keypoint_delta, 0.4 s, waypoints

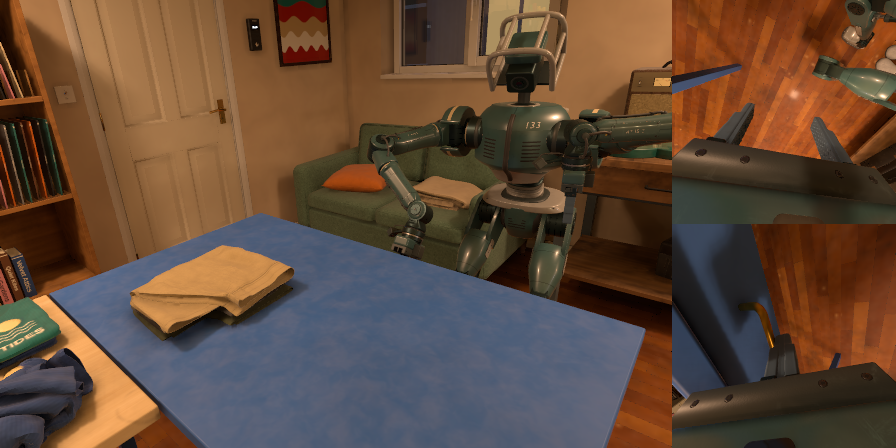R 145 629 1097, -38 82 -42, 54 57 62, 0. L 587 427 1045, 1 100 -1, 50 0 87, 80. Base. Camera 1311, -2 37 93, 100 6 0

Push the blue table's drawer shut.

R492497491494494494493495493 L500500500 B500500500
